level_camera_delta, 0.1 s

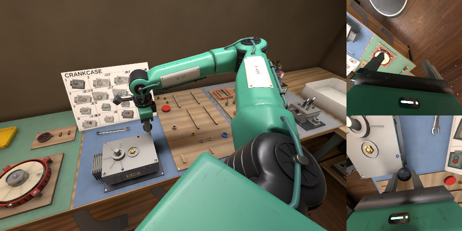R -112 470 450, 0 100 1, -30 -1 95, 39. L -517 168 -49, 0 100 0, -66 0 -75, 110. Base. Head -49 42. Camera 597, 0 68 74, 100 0 0

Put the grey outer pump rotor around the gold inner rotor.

R476494451500500500490 L499500500500500500500 B500500500 E501500
